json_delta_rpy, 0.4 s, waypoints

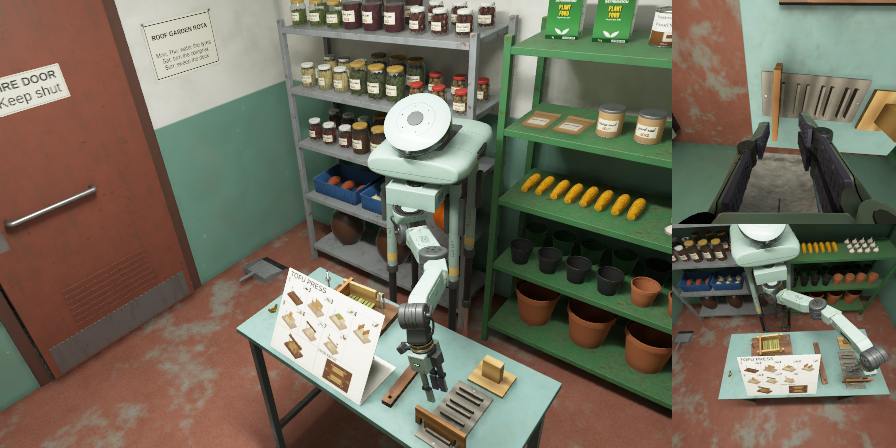R 871 338 967, 6 26 -96, -99 14 -3, 36. Base. Camera 1753 653 2105, -71 -46 -53, -49 86 -10

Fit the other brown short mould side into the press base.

{"arm": {"position": {"x": 21.4, "y": 16.4, "z": -52.1}, "rotation": {"roll": 2.1, "pitch": 1.3, "yaw": -4.2}}}
